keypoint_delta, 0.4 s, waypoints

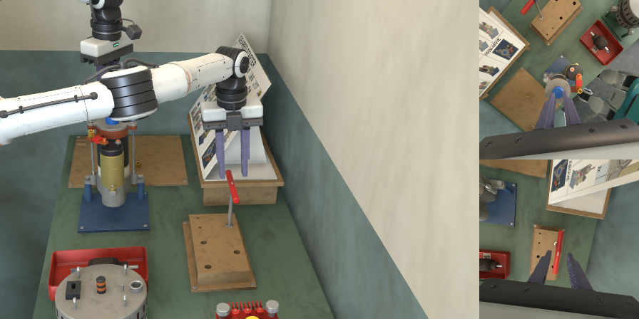R 29 667 1197, 8 100 1, 98 -8 16, 39. L -267 571 1303, 0 100 0, -46 0 -89, 19. Base. Camera 846, 3 47 88, 100 -7 0

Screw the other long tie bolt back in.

R500500500 L485500497533501499467501501 B500500500
